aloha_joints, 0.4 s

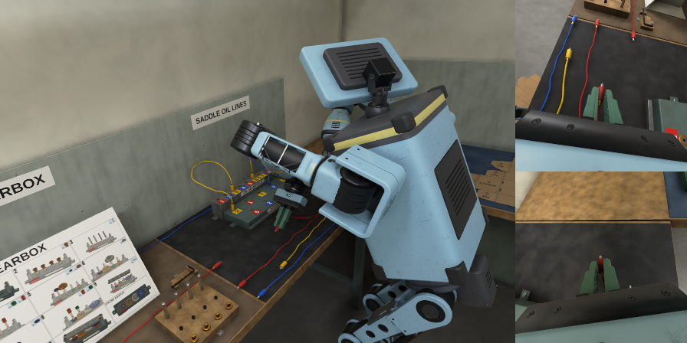R joints 134 24 -138 133 74 -95 -1, 368 -283 65, 22 -67 -71, -95 -30 0, 11. L joints 131 4 -129 114 100 -94 9, 360 169 63, 1 71 -71, 100 -3 -1, 11. Torso joints 424. Base. Camera -248 944 760, 60 -67 -44, -77 -63 -8
[2.281, 0.076, -2.258, 1.993, 1.739, -1.632, 0.153, 0.10, 2.332, 0.428, -2.402, 2.318, 1.291, -1.652, -0.013, 0.10, 0.424, 0.000, 0.000, 0.000]

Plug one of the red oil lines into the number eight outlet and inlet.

[2.290, 0.089, -2.240, 1.997, 1.750, -1.625, 0.161, 0.00, 2.344, 0.450, -2.385, 2.317, 1.313, -1.645, -0.007, 0.00, 0.424, 0.000, 0.000, 0.000]
